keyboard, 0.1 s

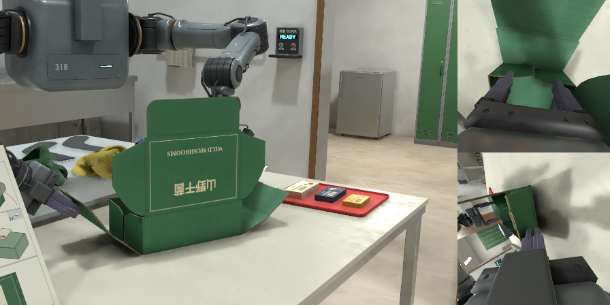R -320 366 1190, 66 59 46, -48 80 -34, 5. L -9 374 1407, 0 100 0, 54 0 -84, 80. Base. Camera 465, 1 19 98, 100 -3 0

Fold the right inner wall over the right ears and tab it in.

R> d7 r2 w5 i1 l1 z34 L> x1
